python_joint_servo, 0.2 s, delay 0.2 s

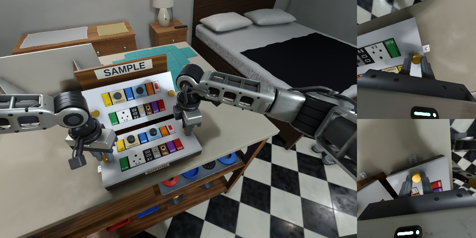R joints 63 25 -75 89 -115 92 142, 458 -89 60, 0 0 -100, -99 -14 0, 24. L joints 88 46 -112 112 79 -69 -125, 387 181 56, 0 0 -100, 24 97 0, 24. Torso joints 435. Base. Head -8 48. Camera 118 -11 506, 66 -9 -75, -14 -99 0
right.servo_j([1.094, 0.438, -1.305, 1.557, -2.002, 1.606, 2.482])
right.gripper.move(0.024)
left.servo_j([1.535, 0.798, -1.958, 1.951, 1.386, -1.200, -2.186])
left.gripper.move(0.024)
torso.move(0.435)
base.move(0.000, 0.000, 0.000)
head.move(-0.140, 0.844)

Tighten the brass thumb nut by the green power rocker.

right.servo_j([1.093, 0.435, -1.302, 1.551, -1.995, 1.610, 2.490])
right.gripper.move(0.045)
left.servo_j([1.535, 0.797, -1.957, 1.950, 1.386, -1.200, -2.187])
left.gripper.move(0.045)
